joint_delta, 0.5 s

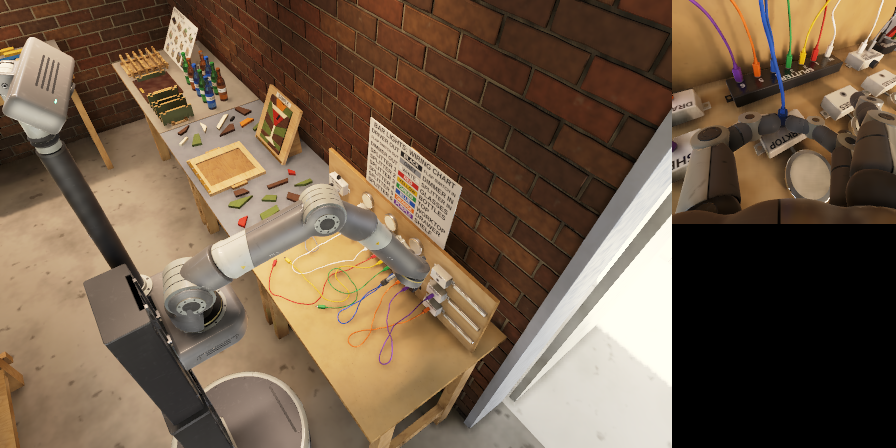R joints 16 59 -6 86 -94 -52 32, 748 -78 1033, 42 49 -76, -3 85 53, 5, tips 0 -17 159, 30 95 176, 0 12 161, -30 94 176. Torso joints 987. Base. Camera 19 -713 2280, 38 56 -74, 83 -56 0

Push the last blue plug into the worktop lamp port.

R495510499478497499514495t500517489i500499500m500474481r500500500 B500500500
